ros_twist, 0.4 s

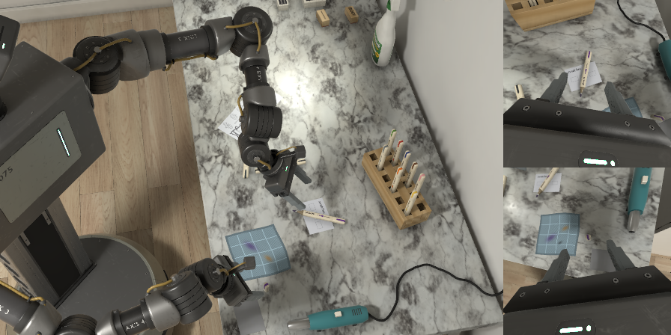R 563 156 866, 22 54 -81, 92 -39 0, 70. L 532 441 861, 60 24 -77, 37 -93 0, 70. Camera 903 -331 2272, -31 45 -84, 82 58 1

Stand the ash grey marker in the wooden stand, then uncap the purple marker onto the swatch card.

finished: true
